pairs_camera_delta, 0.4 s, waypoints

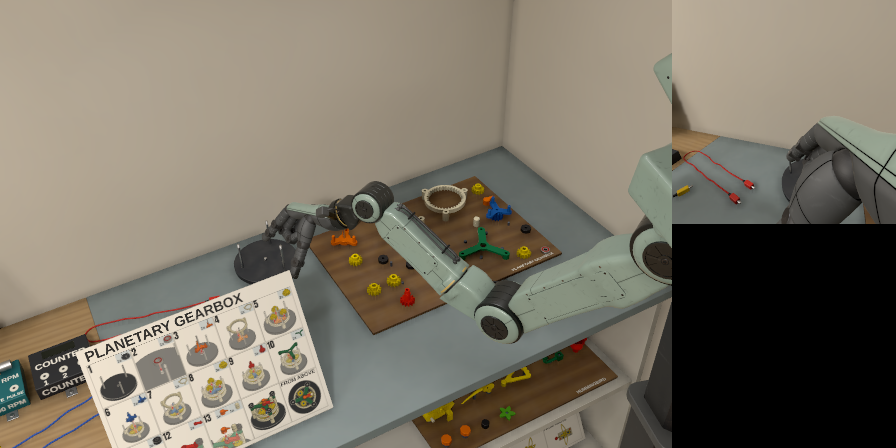R -123 61 1676, -53 79 31, -51 -59 63, 80, tips 20 -13 147, 20 120 150, 8 53 90, -13 48 80. Base. Camera 1271, -8 -77 -64

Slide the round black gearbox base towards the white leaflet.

position x=+25 y=-24 z=+26 rotation rx=+0.1 ry=+0.1 rz=+0.0 grip=+1 thumb thumb_x=+0 thumb_y=+0 thumb_z=+0 index index_x=+0 index_y=+5 index_z=-2 middle middle_x=+0 middle_y=+0 middle_z=+0 ring ring_x=+0 ring_y=+0 ring_z=+1 | base forward=+0 left=+0 turn_left=+2.5
